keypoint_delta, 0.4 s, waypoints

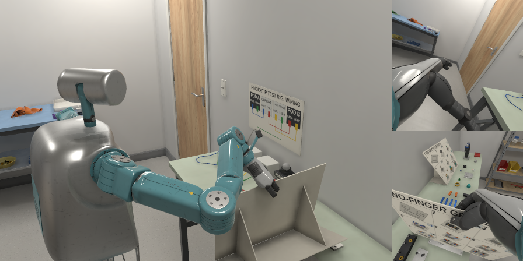R 230 572 954, 48 79 38, 30 26 -92, 0, tips 15 39 124, 22 50 124, 6 52 124. L -384 735 1561, 77 42 47, 52 0 -85, 96, tips 15 36 106, 21 -129 107, 4 -130 108. Base. Camera 849, -2 35 94, 100 4 0

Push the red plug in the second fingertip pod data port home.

R496440511497499505500501497t503528487i498483491m500491496 L500500500t500500500i500500501m500500500 B500500500
